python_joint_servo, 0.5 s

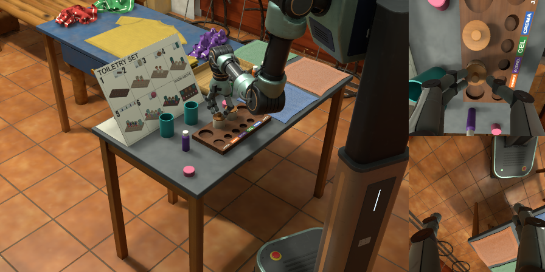R joints -38 79 125 58 -66 -52, 294 -399 204, 0 0 -100, 0 100 0, 126, tips 0 -75 146, 12 74 147, -12 74 147. L joints 0 6 94 6 -93 26, 417 270 86, 0 0 -100, -90 -43 0, 32, tips 0 25 146, 12 -24 147, -12 -24 147. Torso joints 862. Base. Camera -974 910 1117, 74 -31 -60, -38 -93 1
right.servo_j([-0.656, 1.373, 2.182, 1.021, -1.148, -0.906])
right.gripper.move(0.126)
right.move_thumb(0.000, -0.075, 0.146)
right.move_index(0.012, 0.074, 0.147)
right.move_middle(-0.012, 0.074, 0.147)
left.servo_j([-0.002, 0.099, 1.632, 0.100, -1.628, 0.447])
left.gripper.move(0.032)
left.move_thumb(0.000, 0.025, 0.146)
left.move_index(0.012, -0.024, 0.147)
left.move_middle(-0.012, -0.024, 0.147)
torso.move(0.862)
base.move(0.000, 0.000, 0.000)

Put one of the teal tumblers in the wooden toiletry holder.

right.servo_j([-0.654, 1.369, 2.182, 1.020, -1.152, -0.908])
left.servo_j([0.034, 0.137, 1.691, 0.139, -1.724, 0.457])
left.gripper.move(0.068)
left.move_thumb(0.000, 0.043, 0.145)
left.move_index(0.012, -0.043, 0.147)
left.move_middle(-0.012, -0.042, 0.147)
